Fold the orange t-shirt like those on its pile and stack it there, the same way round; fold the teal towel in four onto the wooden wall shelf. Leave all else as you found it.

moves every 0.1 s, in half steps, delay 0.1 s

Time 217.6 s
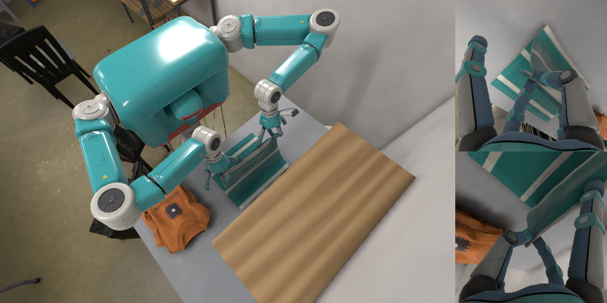C565 R480696319515597483566478428000t500498623i585500618m500511622r425500622e425629275 L529696361515597483566477428001t500517621i576500622m500503622r424500622e570628421

R474536528503500502500 L475536529505500503500
R474538528505500503500 L475538529505500503500
R476540528505500503500 L475540526
R478538526 L476538525502500504500
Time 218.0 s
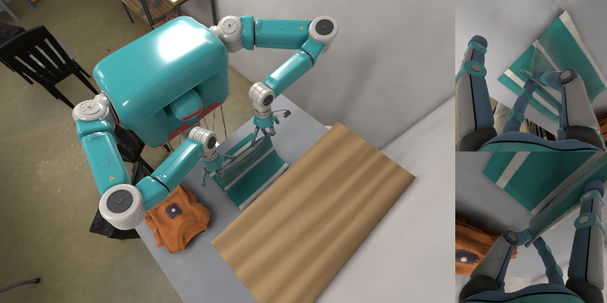C565 R475705325513598486566481427000t500498623i585500618m500511622r425500622e426634276 L524705367513598487567481428001t500517621i576500622m500503622r424500622e570635420

R477538523503500502500 L479538524
R478538521 L479538524502500501500
R478540521501500503500 L480540523502500501500e497528493
R481540521 L481542521
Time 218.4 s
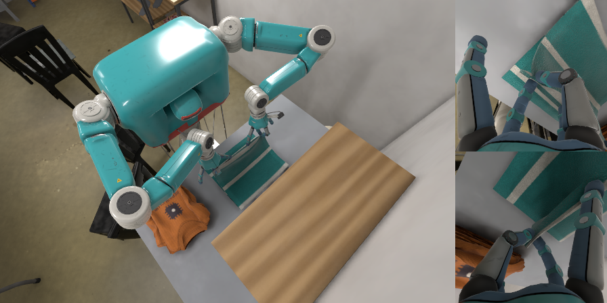C565 R471713330511599488567484427000t500498623i585500618m500511622r425500622e428641277 L519713372511599488567483428001t500517621i576500622m500503622r424500622e570641419

R481542521502500501500 L481542521502500501500
R481542521 L481542521503500502500
R483540518502500501500 L483542518
R485538514 L486538517
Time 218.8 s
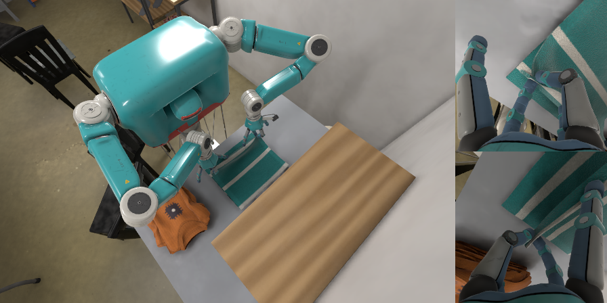C565 R467722333510599489567485427000t500498623i585500618m500511621r425500622e429647278 L516722375510599489567485427001t500517621i576500622m500503622r424500622e569647418

R489530512502500501500 L488530514
R492522509 L492522509
R495510504 L497510505
R498502503 L499502502
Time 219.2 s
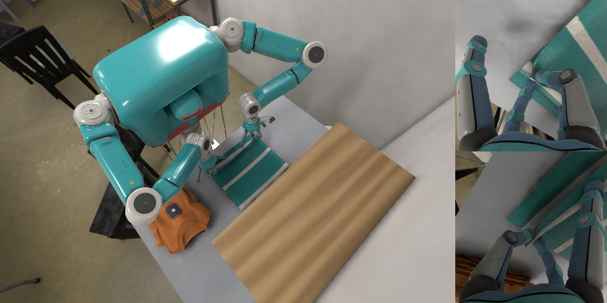C565 R465728336510599490567486427000t500498623i585500618m500511621r425500622e429653280 L514728377510599489567485427001t500517621i576500622m500503622r424500622e568654419

R499498502 L499498502502500501500
hold
hold
Rt500528476m500464469 Lm500534463
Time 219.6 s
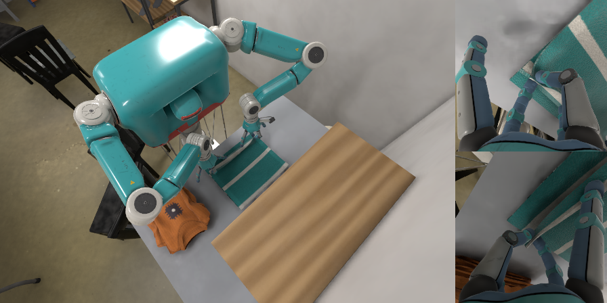C565 R465728336510599490567486427000t500498623i585500618m500511622r425500622e429654280 L514728378510599490567486427001t500517621i576500622m500503622r424500622e568654419

Rt500517485i503500498m500474480r495500497 Lt500482490i505500497m500522478r495500497
Rt500494497i504500497m500497496r488500494 Lt500498498i512500493m500496495r486500491
Rt500477500i509500493m500515501r485500491 Lt500510502i515500491m500471501r485500491
Rt500477501m500520503r487500491 Lt500514503i514500490m500469501r486500490
Rt500479501m500520503 Lt500513503i511500492m500472502r490500493
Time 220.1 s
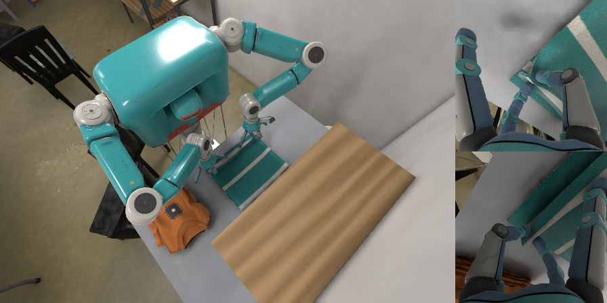C565 R465728336510599490567486427019t500484622i590500614m500516621r412500615e429654280 L514728378510599490567486427019t500521622i588500615m500489621r411500614e568654419

Rt500491500m500509501r494500495 Lt500505501m500487501
Rt500498500i503500497r495500496 Lm500496501
Lt500499500
R496498502 L498498503m500501500
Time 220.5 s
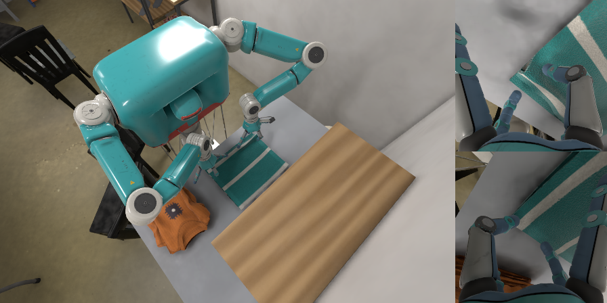C565 R465728336510599490567486427045t500471623i594500611m500529623r408500612e429654280 L514728378510599490567486427046t500529623i597500608m500470623r404500608e568654419

Rr497500497 L498496503
Ri502500498r497500497 L498496503
R498496503r497500497
Ri502500498
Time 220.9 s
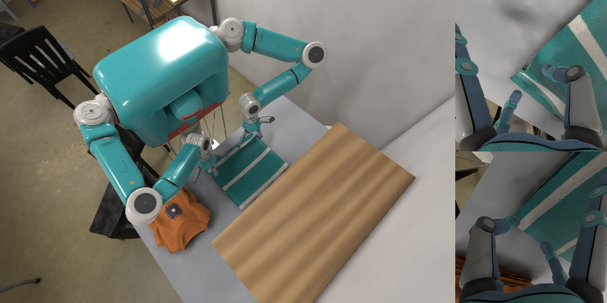C565 R465728336510599490567486427045t500471623i593500612m500529623r408500612e429654280 L514728378510599490567486427044t500529623i597500608m500471623r404500608e568654419

L498498503
Ri502500498
R496496502e507494504 L496496502
Ri502500498
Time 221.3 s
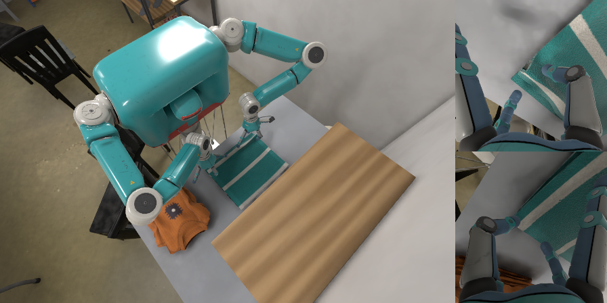C565 R464728336510599490567486427045t500471623i591500613m500529623r408500612e429653280 L513728378510599490567486427044t500529623i597500608m500471623r404500608e568655419

Ri502500498
R499498502 L499496502
hold
Ri504500497 L499498502
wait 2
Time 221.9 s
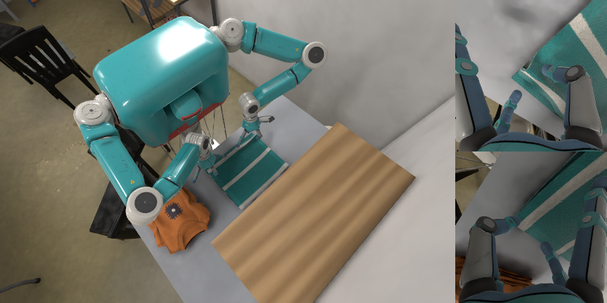C565 R464728336510599490567486427045t500471623i591500613m500529623r408500612e429653280 L513728378510599490567486427044t500529623i597500608m500471623r404500608e568655419

Ri503500497
R499492502i503500497 L498492503
R496480502i503500497 L494480505
R495468504 L492474504e504450469
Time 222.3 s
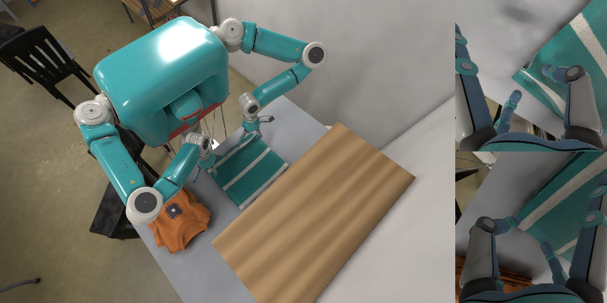C565 R464727336510599490567486427045t500471623i593500612m500529623r408500612e429652279 L513727379510599490567486427044t500529623i597500608m500471623r404500608e568654419

R495460504 L498480503e502418448
R493462503 Le499442463
R496478502 L499496502500500500500
hold
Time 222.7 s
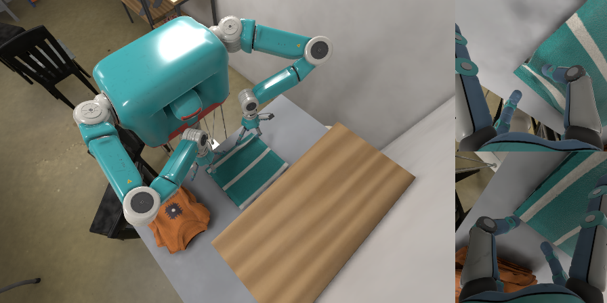C565 R463720337510599490567486427045t500471623i593500611m500529623r408500612e429648279 L512724379510599490567486427044t500529623i597500608m500471623r404500608e568643412

hold
hold
hold
R497492501501494503500 L507490497502504501500
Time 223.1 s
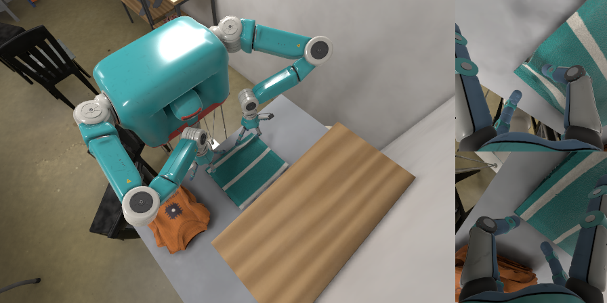C565 R463720337510599490567486427045t500471623i593500611m500529623r408500612e429648279 L512724379510599490567486427044t500529623i597500608m500471623r404500608e568643412

R498484499502488504500 L514480490505510503500
R498478499505482506500 L520470482507516504500
R498474499506478509500 L522462479508520506500
R498472499508474510500 L524460475510522507500
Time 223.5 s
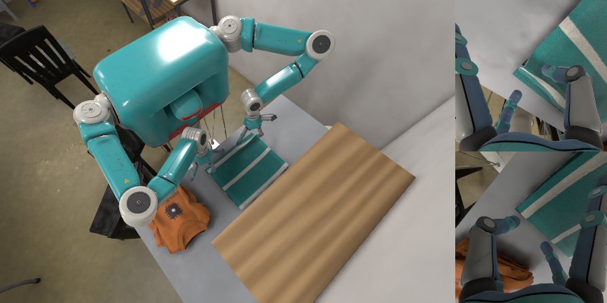C565 R463717337507600493574490434045t500471623i593500611m500529623r408500612e428644277 L515720377507600493561490421044t500529623i597500608m500471623r404500608e569635414

R498474499508472510500 L524464472509524508500
R500482500508472510500 L520476470507526507500
R500490500504472508500 L518486474507528504500
R501496503502474504500 L515494474503530502500e494482484
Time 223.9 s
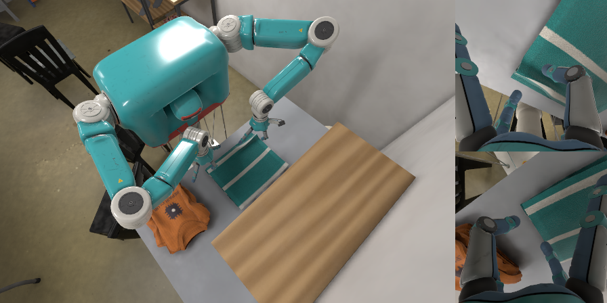C565 R463713336502600499585498448045t500471623i593500611m500529623r408500612e427640276 L520714371501600498548498412044t500529623i597500608m500471623r404500608e569629415

R502498504502476501500 L514496473500532500500e494490484
R503498507500476500500 L512498475500532500500e494496484
R504498508499476502500 L511498476501532498500
R508498510500476500500 L510498475500532500500
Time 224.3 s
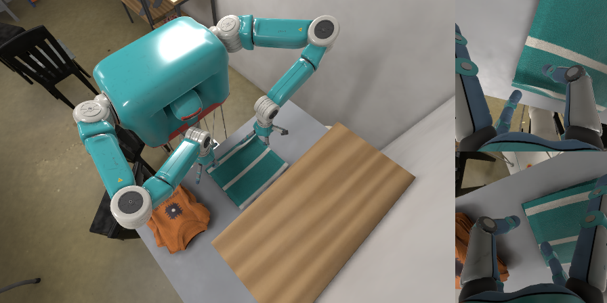C565 R463713337500600500594500465045t500471623i593500611m500529623r408500612e428640277 L523714366500600500527500404044t500529623i597500608m500471623r404500608e568626412

R508498513500476500500 L510498475500532500500
R508498513500476500500 L509498472498532499500
R510500514500476500500 L508498474498534499500
R512500515500476500500 L506498473500534500500
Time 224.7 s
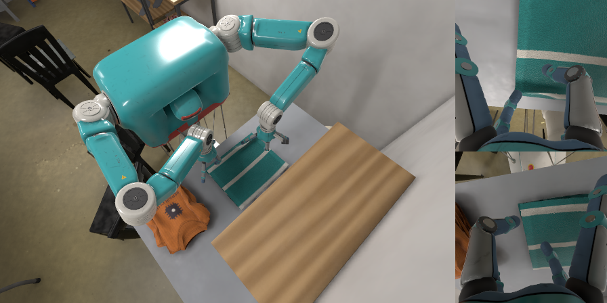C565 R466713339500600500599500484045t500471623i593500611m500529623r408500612e432639279 L525714359500600500500500400044t500529623i597500608m500471623r404500608e567626407

R512500518500476500500 L506498470500532500500
R514500519500476500500 L506498470500532500500
R514500519500476500500 L503498471498532499500
R516500518500476500500 L503498471500532500500
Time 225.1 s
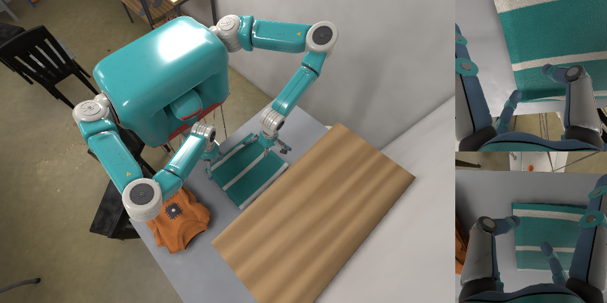C565 R469713343500600500600500502045t500471623i593500611m500529623r408500612e436639282 L527714353500600500475500403044t500529623i597500608m500471623r404500608e565627403

R515502520500476500500 L501498470500532500500
R517502521500476500500 L501498470500532500500
R517502521500476500500e523494520 L501498470498532499500
R517502521500476500500 L500500468498532499500
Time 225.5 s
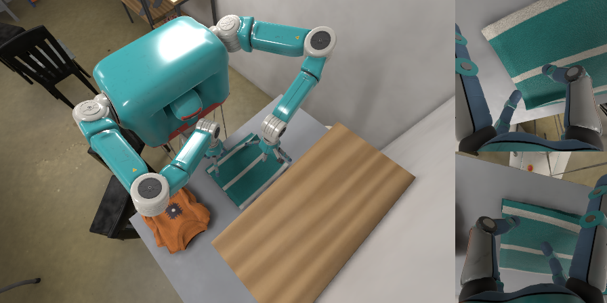C565 R472714347500600500598500520045t500471623i593500611m500529623r408500612e441639286 L527714346500600500453500412044t500529623i597500608m500471623r404500608e563628399

R517502521500476500500 L498500467500532500500e488500475
R519502522500476500500 L496500466500532500500
R520502521500476500500 L498500464500532500500
R520504521500476500500 L496500466500532500500
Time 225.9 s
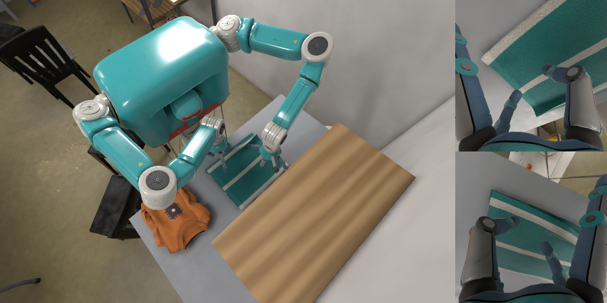C565 R476715351500600500593500538045t500471623i593500611m500529623r408500612e445639291 L527715338500600500433500425044t500529623i597500608m500471623r404500608e560629393

R520504521500476500500 L494502462498530499500
R525508524500482500500 L492508456498524499500
R531516526500488500500 L489516449500516500500
R532526524500492500500 L486526447500510500500
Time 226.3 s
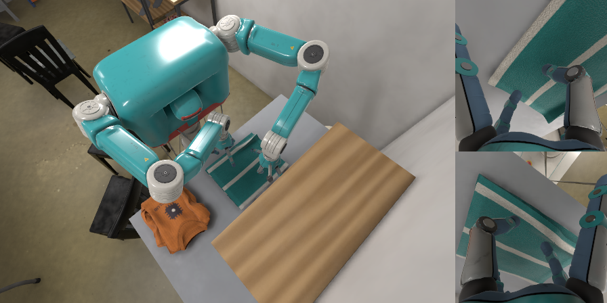C565 R481717355500600500586500550045t500471623i593500611m500529623r408500612e448640295 L526716331500600500421500439044t500529623i597500608m500471623r404500608e558631388

R529534522500494500500 L484536448500508500500
R519540515 L488542468498506499500
R509542508498498499500 L495544489498504499500
R501538503 L500538500
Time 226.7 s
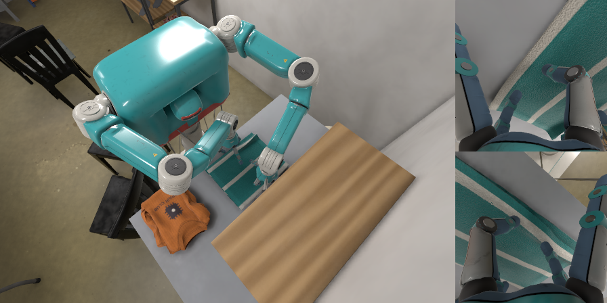C565 R487724359500600500584500554045t500471623i593500611m500529623r408500612e452646301 L523724321500600500417500444044t500529623i597500608m500471623r404500608e551638380

R499530502 L499530502
R498516499 L500516500
hold
R499498502
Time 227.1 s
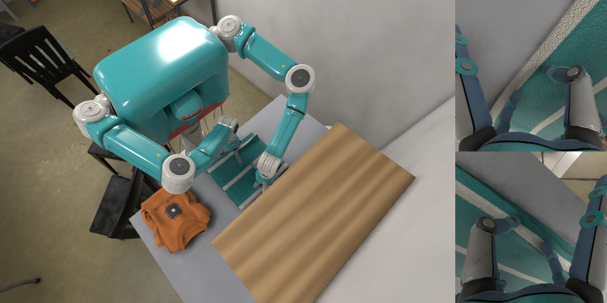C565 R487731360500600499584500555045t500471623i593500611m500529623r408500612e452650303 L523731320500600500417500445044t500529623i597500608m500471623r404500608e550643379

hold
L497498501
R498502499 L496502499
R498506496 L494504498
R498504496 L496502499
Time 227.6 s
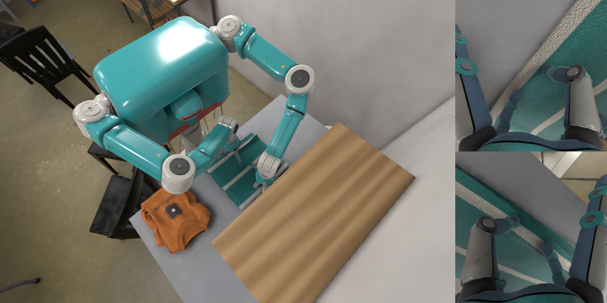C565 R487731359500600499584500555045t500471623i593500611m500529623r408500612e452650303 L523731320500600500417500445044t500529623i597500608m500471623r404500608e550643379

hold
hold
L499498502
R497500501 L499500502
R499502502 L499504502
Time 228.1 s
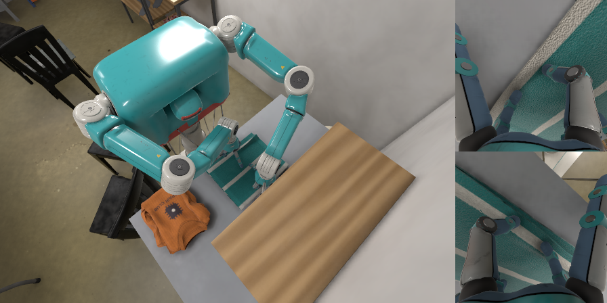C565 R487732359500600499584500555045t500471623i593500611m500529623r408500612e452651302 L522732320500600500417500445044t500529623i597500608m500471623r404500608e549644378

R499504502m500499500 L500506500
R499506502 L500506500
R500506500 L499506502
hold
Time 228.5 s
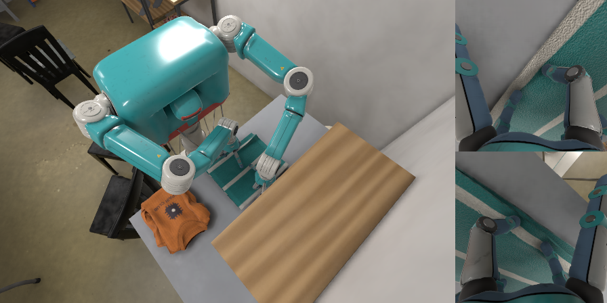C565 R487733359501600499584500555044t500471623i593500611m500529623r408500612e452651303 L522733320500600500417500445044t500528623i597500608m500471623r404500608e549645378

R497504501m500500501 L499504502
Lm500500501
Rt500502500i503500497m500497500 L499506502t500501500
Rt500506499i501500499m500492498r499500499
Rt500506498i498500502r502500501
Rt500504499i497500503r502500502
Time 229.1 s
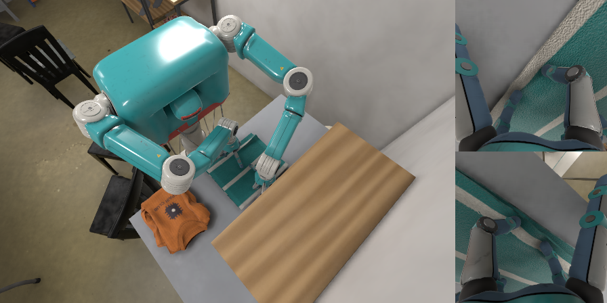C565 R487734359501600499584500555037t500474622i592500612m500525622r409500613e452652303 L522734320500600499417500445043t500528623i597500608m500471623r404500608e549645378

R500502500m500499500
Rt500500501i499500500m500501501
Rt500502500i501500499m500498500r497500498 Lt500498501m500504501
R500502500t500511496i499500500m500485494 L499504502t500496501
R500504500t500521489i496500503m500471484r499500499 Lm500505500
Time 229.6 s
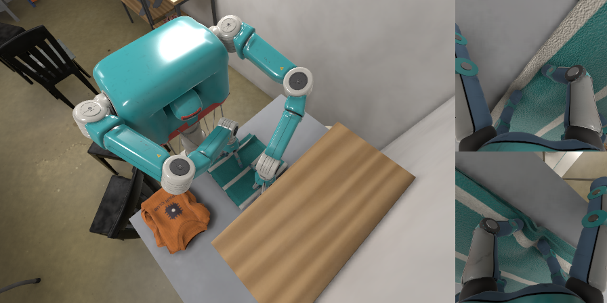C565 R487734359500600499584500555032t500477622i589500614m500522621r411500614e452652303 L522734320500600500417500445043t500528623i597500608m500472623r404500608e549645378

Rt500525485i494500504m500467477r502500502 Lt500495500m500505500
Rt500519488i494500504m500476482r504500503 Lt500494500m500505500
R499500502i494500503m500478484r505500503 Lt500494500m500505500
R499502502t500517489i494500503 Lt500494500m500505500
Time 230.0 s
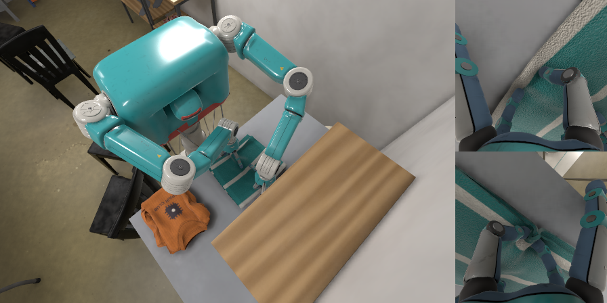C565 R487734359500600499584500555005t500489617i584500617m500507615r411500615e452652303 L522733320500600499417500445032t500523623i597500608m500477623r404500608e549645378

Rt500519488i495500503m500476483 Lt500494499m500505500
R499504502t500521487i495500503m500475481 Lt500494499m500505500
Rt500522486i496500502m500474480r498500499 Lt500494499
Rt500523484i498500501m500473478 Lt500494500m500504501
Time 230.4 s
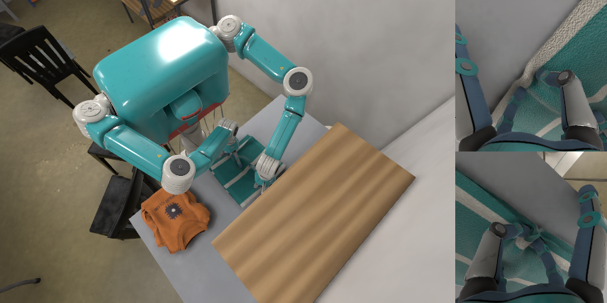C565 R487735359500600499584500555005t500489619i578500621m500507617r417500619e452652303 L522733320500600499417500445022t500518623i597500608m500482623r404500608e549645378

R500504500t500523483i499500500m500472477 Lt500495500m500504501
Rt500523483i499500500 Lt500495500m500504501
R500504500t500523483 Lt500499499m500505500
Lt500498499m500502499
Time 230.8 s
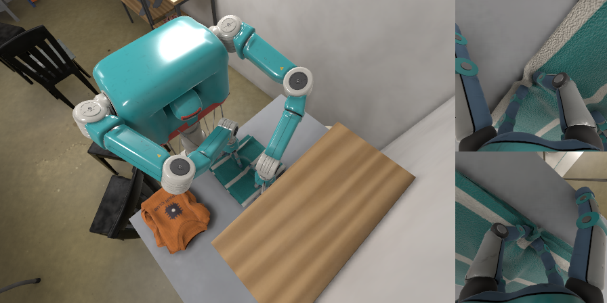C565 R487734359500600499584500555004t500490620i575500622m500507618r415500618e452652303 L522733320500600499417500445013t500513624i597500608m500486624r404500608e549645378

Rm500471475 Lt500486493i498500501m500518490r502500502
Lt500476484i496500503m500531477r504500504
L501504503t500471477i495500504m500537466r505500504
R499502502 Lt500475479i495500504m500535467r506500505
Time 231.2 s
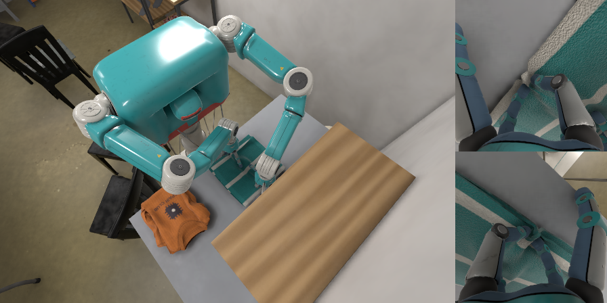C565 R487734359500600499584500555004t500490620i575500622m500507618r415500618e452652303 L522734320500600499417500445003t500507621i594500611m500490622r406500611e549645378

L501504503t500476480i495500504m500534468r505500504
R499504502 Li495500504r505500504
L499504502i494500504r505500504
Li494500504
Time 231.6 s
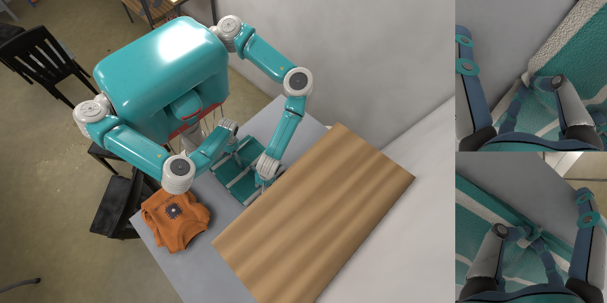C565 R487734359500600499584500555004t500490620i575500622m500507618r415500618e452652303 L522734320500600499417500445003t500507621i589500615m500490621r411500614e549645378

L501506503i494500504r503500502
Li494500503
Lr502500501
Li497500502r502500501
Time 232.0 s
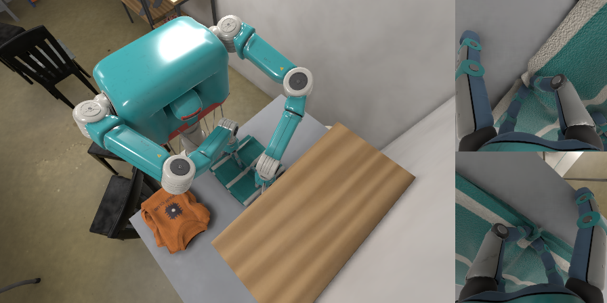C565 R487734359500600499584500555004t500490620i575500622m500507618r415500618e452652303 L522734320500600499417500445003t500507621i582500619m500490621r414500617e549645378

L499504502i496500502r503500502
Lr504500502
Li499500500
Li499500500
L501506503i499500500r504500502
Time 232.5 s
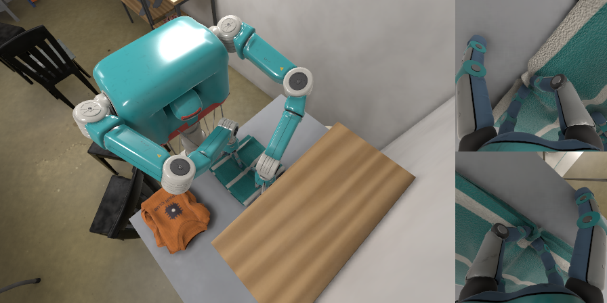C565 R487734359500600499584500555004t500490620i575500622m500507618r415500618e452652303 L522734320500600499417500445003t500507621i576500622m500491621r418500619e549645378

Lr505500503
Lr505500503
L501504503
Lr503500502
hold
Lr502500501
Lr501500500
hold
R497498501 L499498502r503500501
R497490501 L499490502r504500502
R498480503 L498480503r505500502
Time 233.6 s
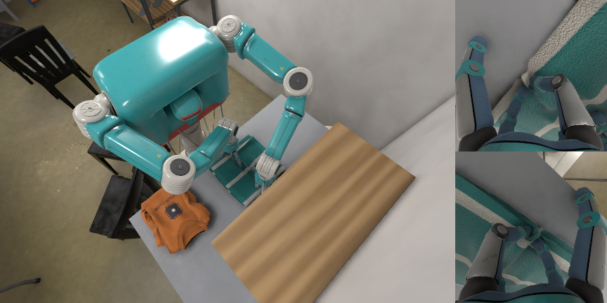C565 R487734359500600499584500555004t500490620i575500622m500507618r415500618e452652303 L522734320500600500417500445003t500507621i575500622m500491621r419500619e549645378

R497470505 L498470503r505500502
R495464504 L498464503
R496460502 L498462503
R498460503 L498462503
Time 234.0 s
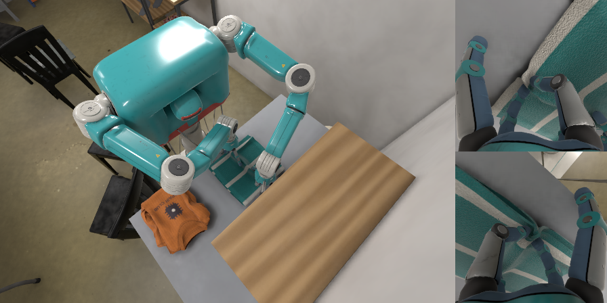C565 R486728359500600499584500555004t500490620i575500622m500507619r415500618e452648301 L522728320500600500417500445002t500507621i575500622m500491621r424500621e550640379

R497462505 L498462503
R497464505 L497464505
R495466504 L498468503
R498472503 L498474503
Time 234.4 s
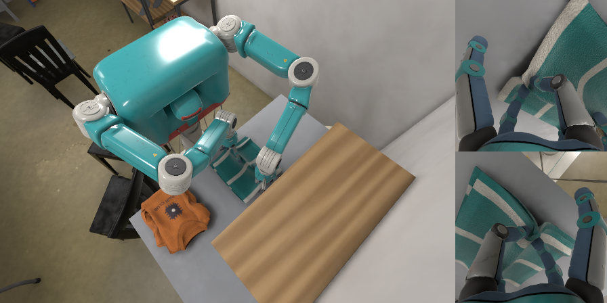C565 R486720360500600499584500555004t500490620i575500622m500507619r415500618e452643300 L522720321500600500417500445002t500507621i575500622m500491621r424500621e552636380

R498480503 L498480503
L499488502
hold
hold
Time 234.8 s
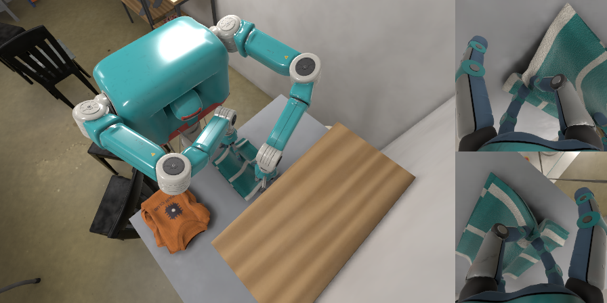C565 R486717360500600499584500555004t500490620i575500622m500507619r415500618e452642300 L522717321500600500417500445002t500507621i575500622m500491621r424500621e552634381

hold
hold
R496486499502498501500 L499486502500498500500
R495472497502494501500 L502472501500496500500
R493460493500490500500 L503458502500492500500
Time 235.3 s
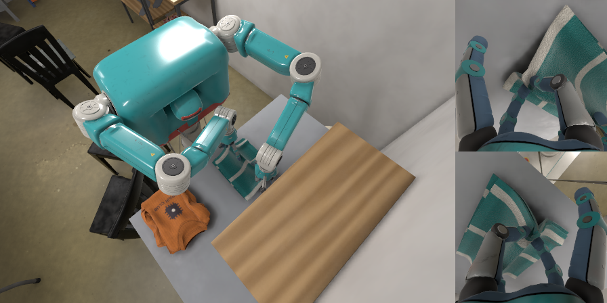C565 R485715360500600500583500556004t500490620i575500622m500507619r415500618e451641299 L522715321500600500417500444002t500507621i575500622m500491621r424500621e552633381

R490452490500488500500 L503450502500488500500
R487446487500486500500 L505446503500484500500
R486444481500482500500e484456477 L507442507500482500500
R483444479500478500500e481458475 L508442510500480500500e507466514
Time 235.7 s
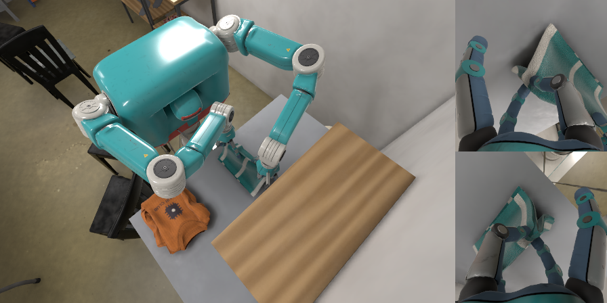C565 R483706357500600500577500563004t500490620i575500622m500507619r415500618e450636296 L523706322500600500423500436002t500507621i575500622m500491621r424500621e553628383

R481444478502478501500 L508444510500478500500e504462512
R481450475499476502500 L508448510500476500500
R482458473499474502500 L507458512500474500500m500534469
R485462473499474502500 L508462513499474502500
